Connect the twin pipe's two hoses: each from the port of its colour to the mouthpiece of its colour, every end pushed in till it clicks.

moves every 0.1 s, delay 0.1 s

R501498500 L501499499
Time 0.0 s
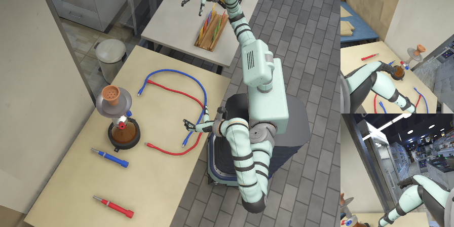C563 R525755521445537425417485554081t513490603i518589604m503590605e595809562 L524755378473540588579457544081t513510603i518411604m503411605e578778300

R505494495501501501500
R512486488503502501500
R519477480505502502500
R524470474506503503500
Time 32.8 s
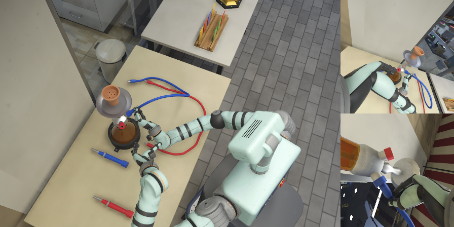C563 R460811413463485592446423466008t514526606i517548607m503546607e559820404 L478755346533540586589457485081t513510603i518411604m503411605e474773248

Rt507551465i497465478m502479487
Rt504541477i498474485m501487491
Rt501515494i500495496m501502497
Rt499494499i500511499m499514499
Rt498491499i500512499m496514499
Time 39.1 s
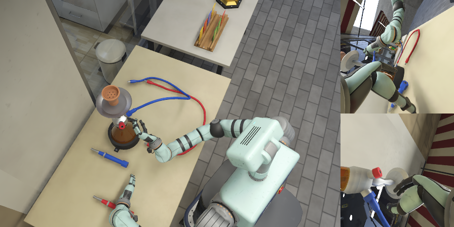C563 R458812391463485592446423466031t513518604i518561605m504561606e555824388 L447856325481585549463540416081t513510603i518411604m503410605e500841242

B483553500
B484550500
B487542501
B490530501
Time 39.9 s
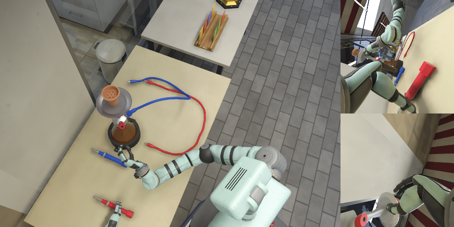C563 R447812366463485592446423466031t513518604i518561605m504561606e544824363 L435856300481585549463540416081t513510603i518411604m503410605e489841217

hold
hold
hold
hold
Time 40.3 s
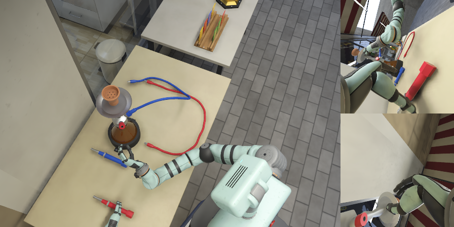C563 R447812365463485592446423466031t513518604i518561605m504561606e544824363 L435856299481585550463541416081t513510603i518411604m503410605e489841217

hold
hold
hold
R500501491502496501500
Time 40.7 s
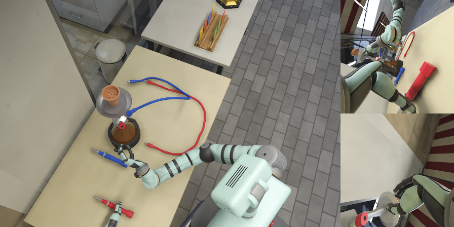C563 R447812366463485592446423466031t513518604i518561605m504561606e544824363 L435856300481585549463541416081t513510603i518411604m503410605e489841217

R498505483503491503500
R496509477505487504500
R495511472506484504500
R496512473504483503500e496496497
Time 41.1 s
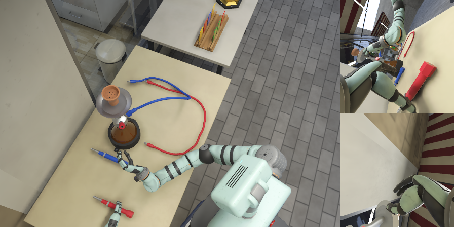C563 R444816355448476582458423451031t513518604i518561605m504561606e543824361 L435856300481585549463541416081t513510603i518411604m503410605e489841217

R498512475503482501500e497496502
R500512477502481498500e501497506
R502512480501481496500e502497510
R503511483499482495500
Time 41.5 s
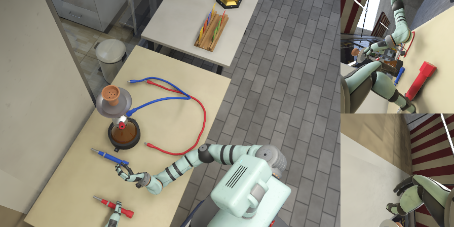C563 R443822344427475564472426439031t513518604i518561605m504561606e543823363 L435856300481585550463541416081t513510603i518411604m503410605e489841217

R504510486498483493500
R506510489498484490500
R508510493497486488500
R510509497496488487500
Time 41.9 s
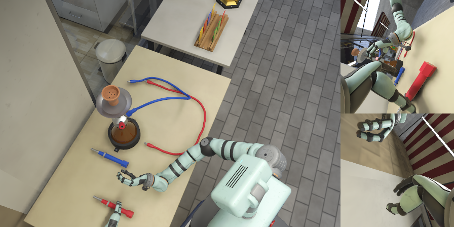C563 R444828338411489545477427436031t513518604i518561605m504561606e546820372 L435856300481585550463541416081t513510603i518411604m503410605e489841217

R512508500496489486500
R513507503496491484500
R513507506496494483500
R514507509496497483500e509484524
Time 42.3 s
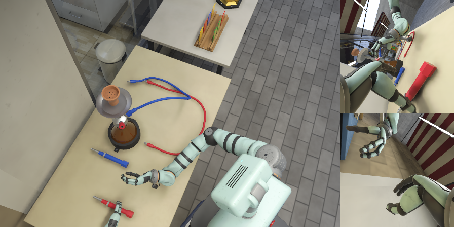C563 R449833339407514533467429437031t513518604i518561605m504561606e551816384 L435856300481585550463541416081t513510603i518411604m503410605e489841217

R515507511495499482500e509483522
R515506513495501482500e510484520
R516505514496503482500e509484517
R517506515496505483500e508485515
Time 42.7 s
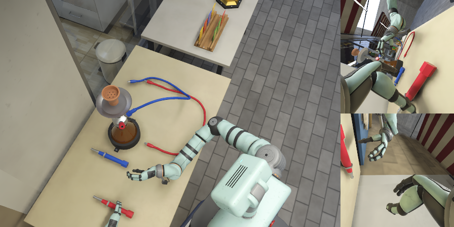C563 R456838344415542532448437443031t513518604i518561605m504561606e556808393 L435856300481585550463541416081t513510603i518411604m503410605e489841217

R516506517496507484500e506485512
R515505518496510484500
R515505518496511485500
R514506518496513487500
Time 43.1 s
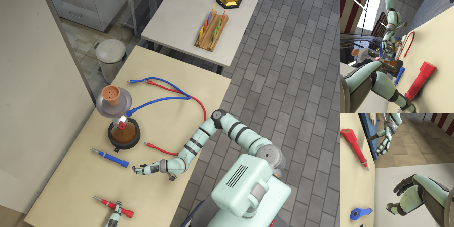C563 R463842352432562539427449455030t513518604i518561605m504561606e559803398 L435856300481585550463541416081t513510603i518411604m503410605e489841217

R513505518497514488500e500495503
R512504517497515489500e499497501
R511504517496517490500e500503498
R511504516496517492500e500507496
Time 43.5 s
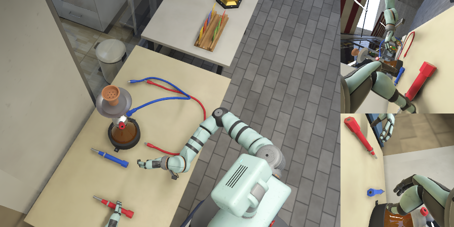C563 R469845361454575548411461476030t513518604i518561605m504561606e559803398 L435856300481585549463541416081t513510603i518411604m503410605e489841217

R510504515497517493500e499509495
R509503515496518494500e497511494
R508503514496518495500
R507504513497518496500
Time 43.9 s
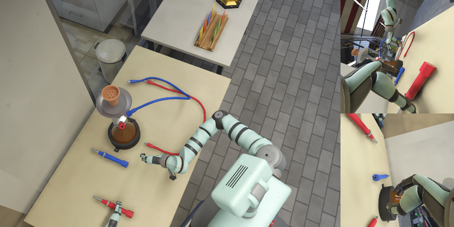C563 R473848367475582552405469503030t513518604i518561605m504561606e559807396 L435856300481585549463541416081t513510603i518411604m503410605e489841217

R506503513497519497500
R506503512496519497500
R506502511496519498500e495513488
R505502511496519499500e495512487
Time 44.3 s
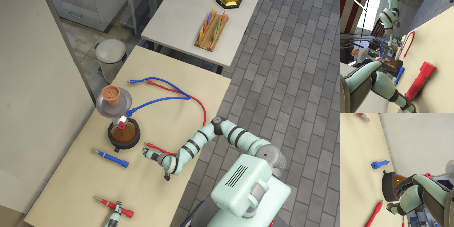C563 R476850373494586552408475532030t513518604i518561605m504561606e558814391 L435856300481585549463541416081t513510603i518411604m503410605e489841217

R505503511496518500500e496513486
R504502510497518501500e496513485
R504502509497519501500e494513484
R503502508496518502500
